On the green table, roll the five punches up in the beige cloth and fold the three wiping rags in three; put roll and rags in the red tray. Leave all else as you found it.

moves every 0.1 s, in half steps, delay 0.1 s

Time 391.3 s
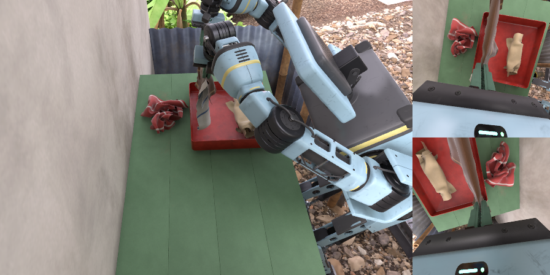C548 R494681529484598488402483495004e560667569 L497676481482591538598517505003e542654397

hold
hold
hold
hold
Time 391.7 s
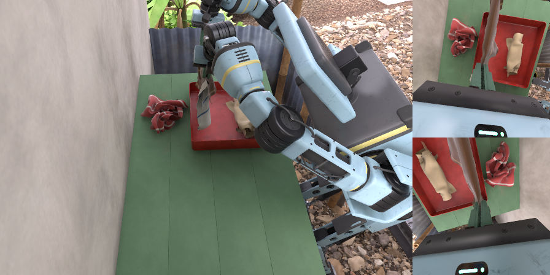C548 R494681529484598488402483495004e560667569 L497676481482591538598517505003e542654397

hold
hold
hold
R500512500 L502512498
R502524500 L504524498
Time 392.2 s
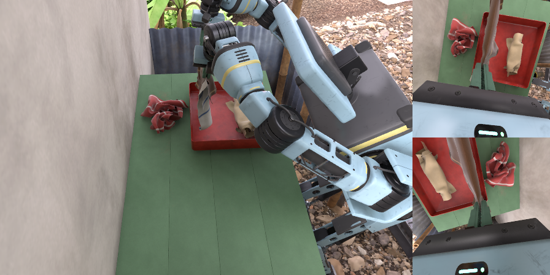C548 R494682528484598488402483495004e560667569 L497676481482591538598517505003e542655397

R504532500 L504532498e491510482
R506534500 L506534498e493506480
R510532500 L510532498
R514530501 L514530499
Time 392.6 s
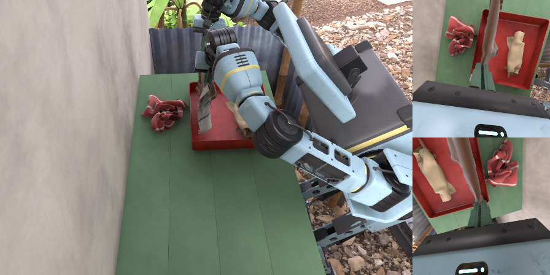C548 R496688529484598489402483495004e563670572 L498683481482591538598517505003e540657393

R518528501 L518530497
R522528501 L524528499498500500500
R526528501 L526526499
R528528503 L528528497498500500500
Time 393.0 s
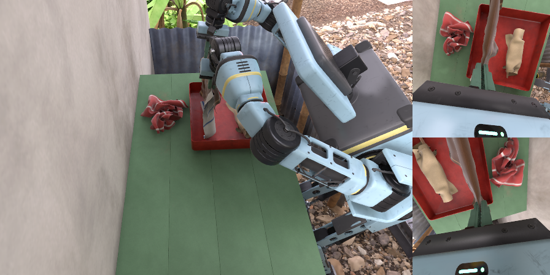C548 R500694529483598489402483495004e567674576 L503689481482591538598517505003e539658390

R528526501 L530528497
R528526501 L528528499498500500500
R528528501 L526528499
R526528501 L528528499498500498500
